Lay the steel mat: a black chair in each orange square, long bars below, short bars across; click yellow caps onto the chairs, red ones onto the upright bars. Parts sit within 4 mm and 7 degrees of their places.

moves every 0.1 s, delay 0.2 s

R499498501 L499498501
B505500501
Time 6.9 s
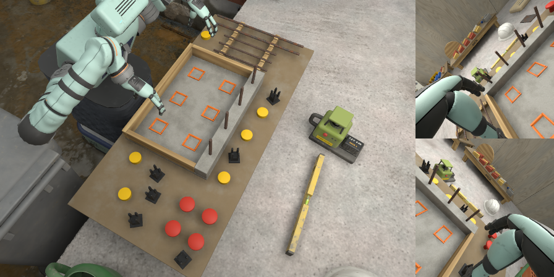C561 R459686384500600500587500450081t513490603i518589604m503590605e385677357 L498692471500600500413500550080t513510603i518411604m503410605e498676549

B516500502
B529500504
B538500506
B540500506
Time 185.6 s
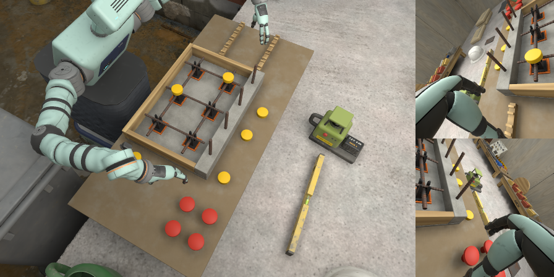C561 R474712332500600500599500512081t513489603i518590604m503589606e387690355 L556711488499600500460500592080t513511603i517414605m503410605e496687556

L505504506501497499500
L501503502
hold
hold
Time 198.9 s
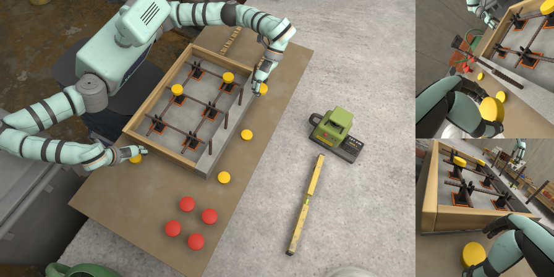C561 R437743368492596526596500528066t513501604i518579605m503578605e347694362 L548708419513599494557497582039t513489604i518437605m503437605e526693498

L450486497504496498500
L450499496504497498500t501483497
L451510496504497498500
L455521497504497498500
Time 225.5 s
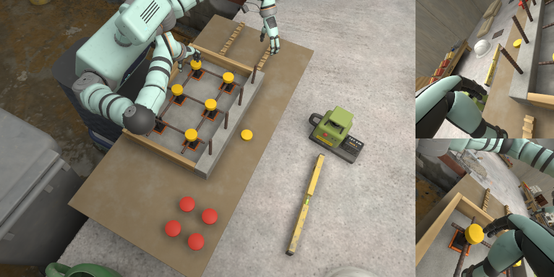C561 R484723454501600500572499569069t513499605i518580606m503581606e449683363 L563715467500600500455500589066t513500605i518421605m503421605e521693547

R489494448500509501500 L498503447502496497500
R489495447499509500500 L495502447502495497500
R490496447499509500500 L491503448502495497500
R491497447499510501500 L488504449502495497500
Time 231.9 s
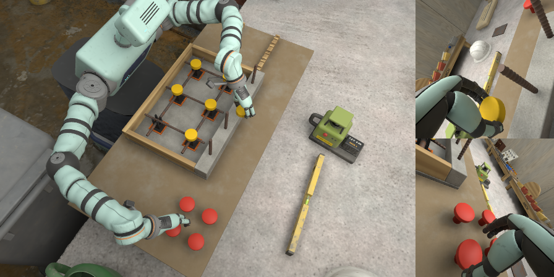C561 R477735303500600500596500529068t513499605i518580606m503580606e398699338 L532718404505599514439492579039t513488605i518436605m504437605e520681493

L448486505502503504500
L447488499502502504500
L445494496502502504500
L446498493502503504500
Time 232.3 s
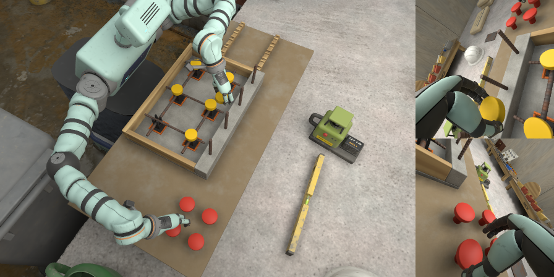C561 R477735303500600500596500529068t513499605i518580606m503580606e398699338 L511710408501599516443488581039t513488604i518436605m503437605e515672492

L447504492501503504500
L448509492501502503500
L449514493501502503500
L450517493501502503500
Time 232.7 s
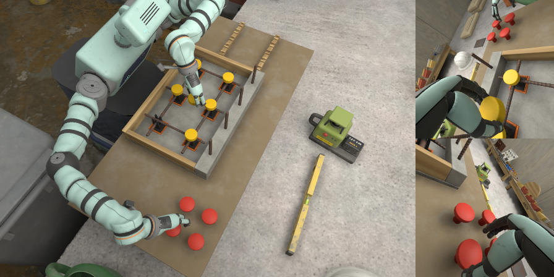C561 R477735303500600500596500529068t513499605i518580606m503580606e398699338 L487711405497598518447483583039t513488604i518436605m503437605e507667483

L454520494
L460522496500501501500
L470521497
L478518498
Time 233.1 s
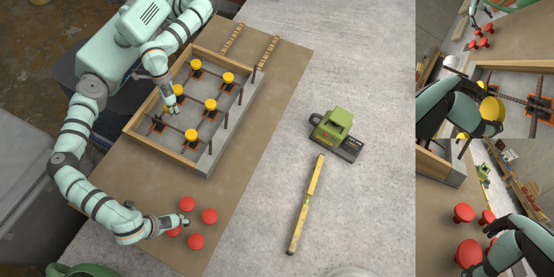C561 R477735303500600500596500529068t513499605i518580606m503580606e398699338 L466720402495598520449480584039t513488604i518436605m503437605e499666473

L487513500t501485498i499508499m501506499
L494508501t501488498i499507499m501505499
hold
Lm500505499
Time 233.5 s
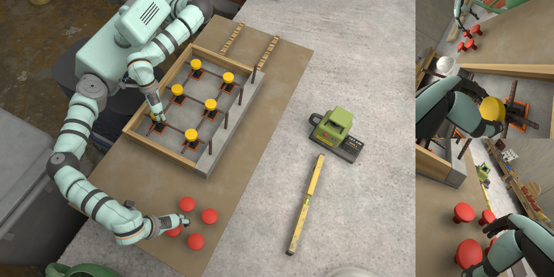C561 R477735303500600500596500529068t513499605i518580606m503580606e398699338 L457727400495598520449480584039t513488604i518436605m503437605e496668468

hold
L499499501
hold
L500503501
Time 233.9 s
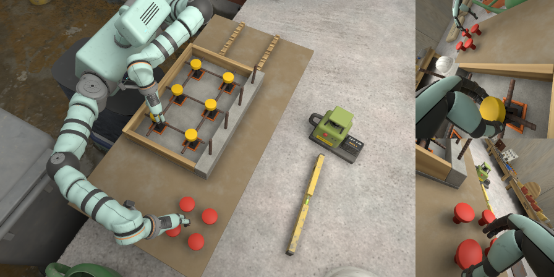C561 R477735303500600500596500529068t513499605i518580606m503580606e398699338 L457728400494598520449480584039t513488604i518436605m503437605e496668468

L500506501
L500506502
L499504502500500499500
L497501503
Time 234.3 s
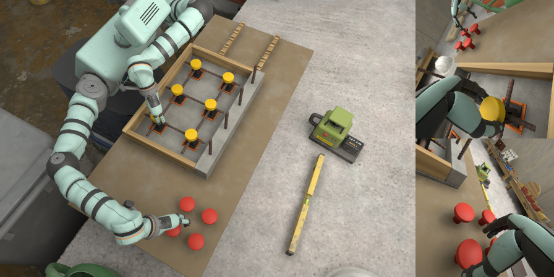C561 R477735303500600500596500529068t513499605i518580606m503580606e398699338 L457730400494598520449480584039t513488604i518436605m503437605e496669467

L495499504499500499500
L496500503497500495500
L497501503495500491500
L498502502494500490500e493499495
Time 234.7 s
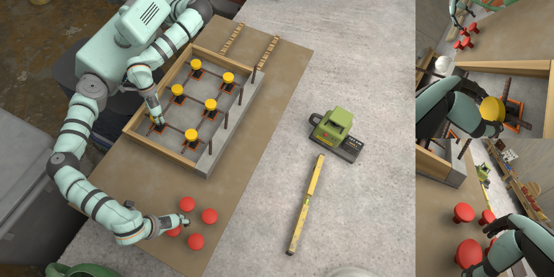C561 R477735303500600500596500529068t513499605i518580606m503580606e398699338 L456731401497598519449482584039t513488604i518436605m503437605e494668467

L499502501495500492500
L500501501497500496500
hold
Lt501486499
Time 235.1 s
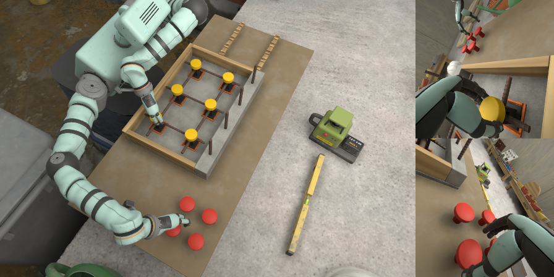C561 R477735303500600500596500529068t513499605i518580606m503580606e398699338 L456733401509599512447495585039t513488604i518436605m503437605e491666466

Lt501485498i499509499m501506499
Lt501482497i499510498m501507498e505509496
L499499501500500499500e516525492
Le522543486
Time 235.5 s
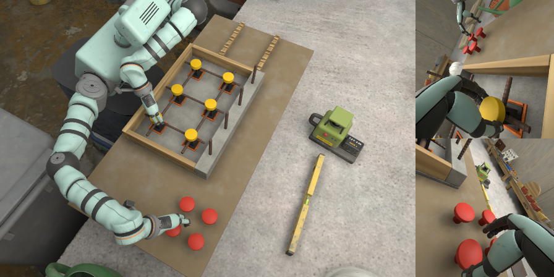C561 R477735303500600500596500529068t513499605i518580606m503580606e398699338 L456733401510599511447496585039t513488604i517436605m504437605e492667466

Le522550485
Le516551486
Le511553486
L499499502500500500500e506553487
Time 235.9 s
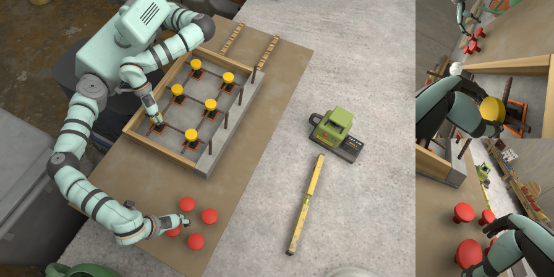C561 R477735303500600500596500529068t513499605i518580606m503580606e398699338 L456733401510599511447496585039t513488604i517436605m504437605e500686460

Le501552488
Le496546490
Lt500491499i500505499m500503499e495533493
Lt499500500i500501500m500501500
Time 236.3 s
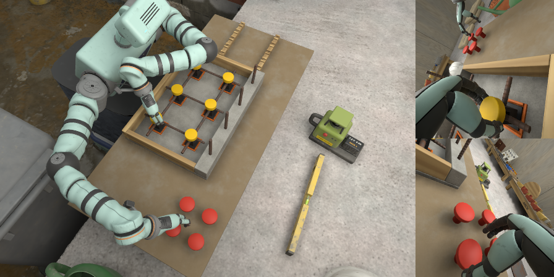C561 R477735303500600500596500529068t513499605i518580606m503580606e398699338 L456733401510599511447495585039t514488604i517436605m504437605e500706455

L500498501t500501500i500499500m500499500
L500497501t500502500i500498500m500498500
L499495502t500501500i500498500m500497500
L499491502t500502500i500497500m500497500
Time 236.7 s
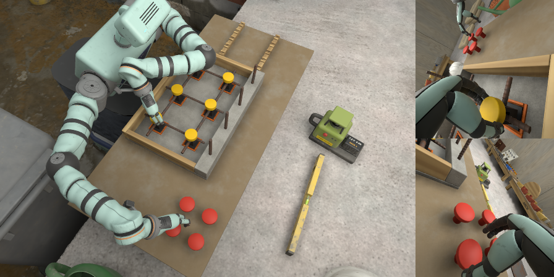C561 R477735303500600500596500529068t513499605i518580606m503580606e398699338 L456733401510599511447495585043t513491604i517435605m504436605e500708454

L499488503499500501500t500506500i500494500m500492500
L497488506497500502500t500504500i500494500
L494491511495500504500
L494495512496500504500e505507503
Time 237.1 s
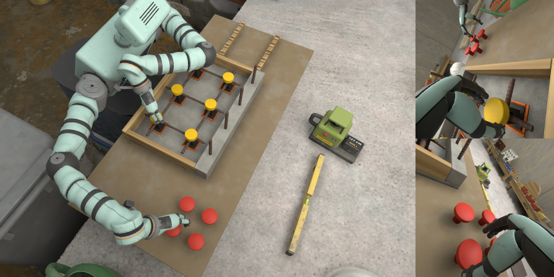C561 R477735303500600500596500529068t513499605i518580606m503580606e398699338 L456729402509599509447496585053t513495604i517429605m504429605e500705455

L497497507
hold
L499499501
hold
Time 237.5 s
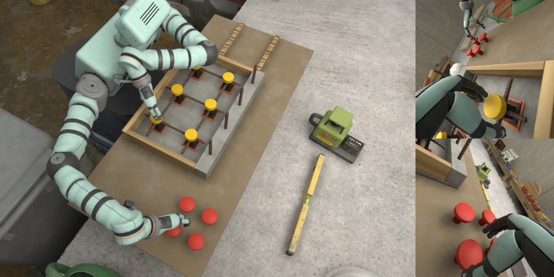C561 R477735303500600500596500529068t513499605i518580606m503580606e398699338 L454728404505600506448498585055t513495604i517428605m504427605e502705456

Lt500499500
L502498501499499500500
L505498499499497500500
L509498497499495501500e504499504
L514497495499493501500e506495506
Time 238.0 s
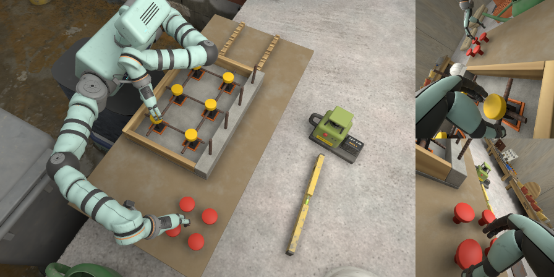C561 R477735303500600500596500529068t513499605i518580606m503580606e398699338 L455728404505600505447498584054t513494604i517428605m504427605e502705456

L520496493499491501500e508493508
L524496492498489501500e509488510
L529495493497487501500e511486513
L533494494497486501500e511486514
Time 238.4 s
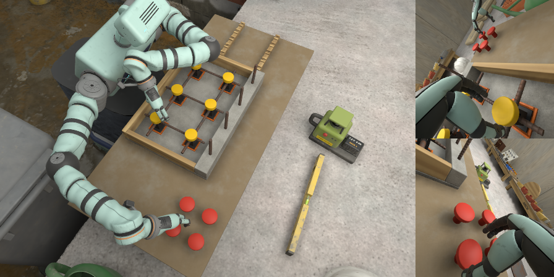C561 R477735303500600500596500529068t513499605i518580606m503580606e398699338 L462727401503600505437498577054t513494604i517428605m504427605e505700460

L535493497497485501500e510490513
L535492500497485500500e510495513
L534492504498488500500e512501514
L534492508499494500500
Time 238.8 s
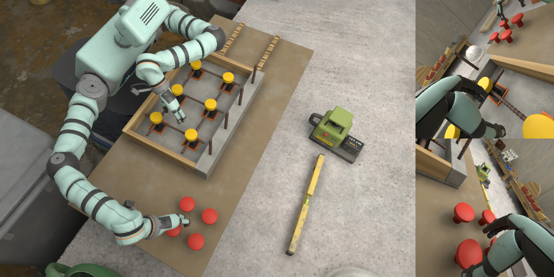C561 R477735303500600500596500529068t513499605i518580606m503580606e398699338 L477725398500600501421500562054t513494604i517428605m504427605e510694466

L531493512
L527493513
L521494512
L514494511
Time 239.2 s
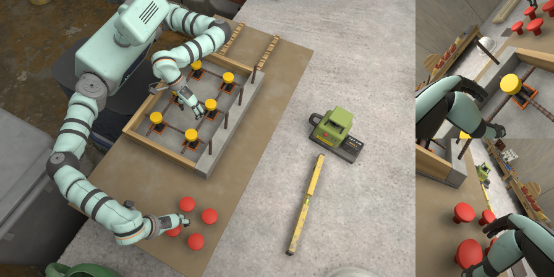C561 R477735303500600500596500529068t513499605i518580606m503580606e398699338 L491723402500600500417500555054t513494604i517428605m504427605e516695474

L507496508
L503498504500499500500
hold
L499498501
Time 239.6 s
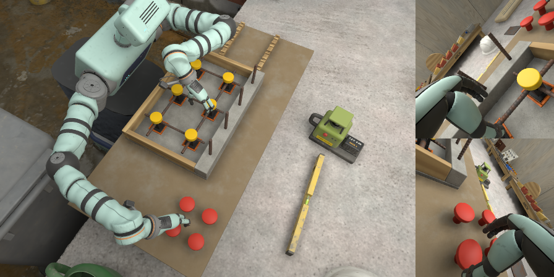C561 R477735303500600500596500529068t513499605i518580606m503580606e398699338 L497721405500600500416500555054t513494604i517428605m504427605e519695478

hold
Le500499500
Le499484506
Le496469511
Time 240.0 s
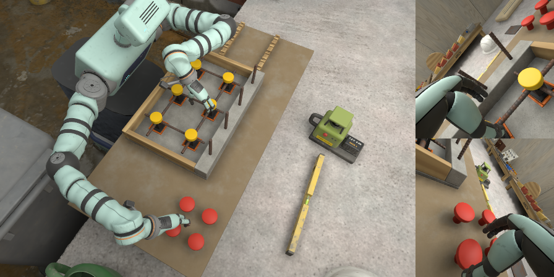C561 R477735303500600500596500529068t513499605i518580606m503580606e398699338 L497721405500600500416500554054t513494604i517428605m504427605e519694478

Le492462512
Le488462511
Le485463510
Le481464508
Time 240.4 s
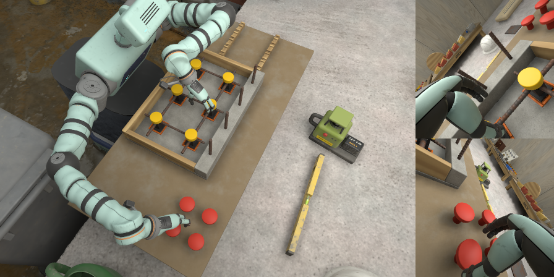C561 R477735303500600500596500529068t513499605i518580606m503580606e398699338 L497722405500600500416500554054t513494604i517428605m504427605e515678483

Le485475505
hold
hold
hold
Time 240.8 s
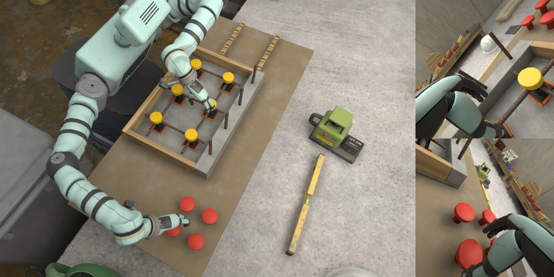C561 R477735303500600500596500529068t513499605i518580606m503580606e398699338 L497721405500600500416500554054t513494604i517427605m504427605e508666486

hold
R499497505t500503500i500499500m500498500 L502498504
R499496510t500505500i500496500m500496500 L505498509
R500494517500499500500m500496500 L509497515
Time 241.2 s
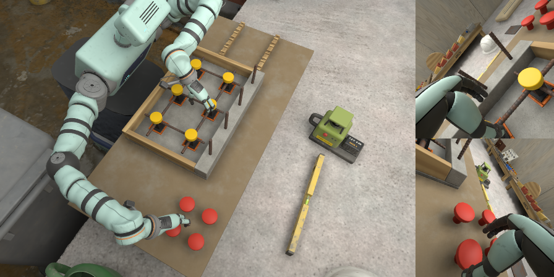C561 R477735303500600500596500529068t513499605i518580606m503580606e398699338 L497721405500600500416500554054t513494604i517427605m504427605e509666487

R500493524500498500500t500504500i500496500m500495500 L514497521
R500492533500496500500i500496500 L520496529
R501491540500493500500t500503500i500499500m500499500 L524496536
R501490546500491500500t500509500i500496500m500498499 L527496540
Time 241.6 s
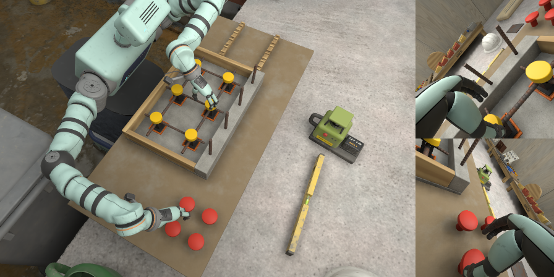C561 R477733311500600500595500531059t513504605i518576606m503575606e392697339 L503721412500600499416500555054t513494604i517428605m504427605e513667497

R501490551500489500500t500501500i500501500m500499500 L530495543
R500491552500488501500t500506500i500496500m500497500 L531495544500502500500
R500491552501487501500t500496500i500500499m500500501 L530495544501504500500
R498493553501486501500m500501500 L530494544501507500500
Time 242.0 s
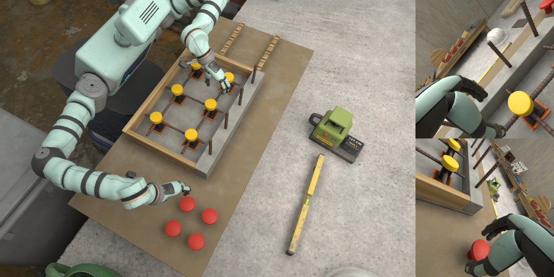C561 R478730332500600499590501544052t513509605i518573606m503573605e388695340 L515719430500600499416501555054t513494604i517427605m504427605e519671519

R497494553500486501500i500501500m500501500 L531494543500510500500
R494494552500485500500 L531494544500512500500
R492494552501485500500 L531493544501513500500
R487495551501486501500 L530492543501514499500
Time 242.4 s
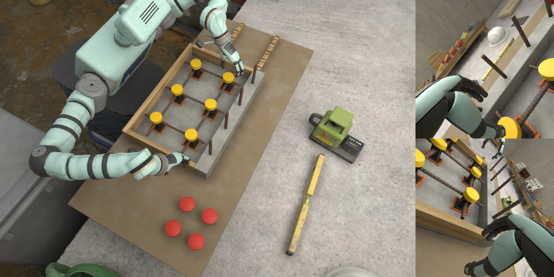C561 R477728354499600498579502561054t513506605i518573605m503573606e388694341 L529718449500600499424501565054t513494604i517428605m504427605e517680543

R482496549500486501500e502496501 L530492542500514499500
R476496546500486501500e497494502 L531492543500514500500
R472495542501487500500 L531491543501513500500
R469495536501489500500 L528491540501511499500
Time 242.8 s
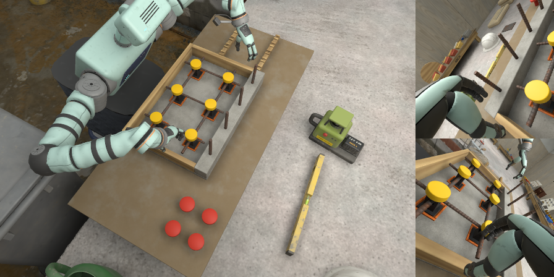C561 R470726376498600497564503577055t513506605i518573605m503573606e387692341 L543715468500600499439501580054t513494604i517428605m504427605e510687560

R469497530500491501500 L525493535501509499500
R473499523500493501500 L521495529501506500500
R479501517501494501500 L516498523501504500500
R486502510 L510500515
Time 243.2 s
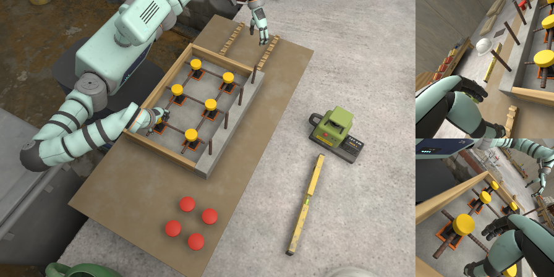C561 R457725391499600496552504586055t513506605i518573605m503573606e381690343 L555712485500600499453501588054t513494604i517427605m504427605e506689565

R492502505501498500500 L505501508
R496501502 L502500503
hold
R499499500
